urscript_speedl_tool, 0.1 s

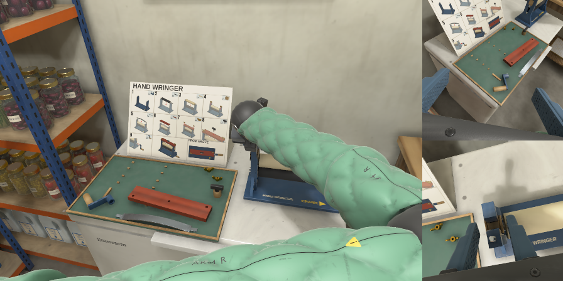R 103 545 734, 16 81 56, 97 -1 -26, 37. L -633 353 707, 76 59 26, 29 4 -96, 110. Base. Camera 735, -3 58 82, 100 6 0

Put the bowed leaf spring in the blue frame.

speedl(in_tool([0.033, -0.051, -0.184, 0.20, 0.00, -0.28]), a=5) # right
rq_move(170) # right
speedl(in_tool([-0.001, 0.001, -0.004, 0.00, 0.00, 0.00]), a=5) # left
rq_move(0) # left
set_base([0.000, 0.000, 0.00])
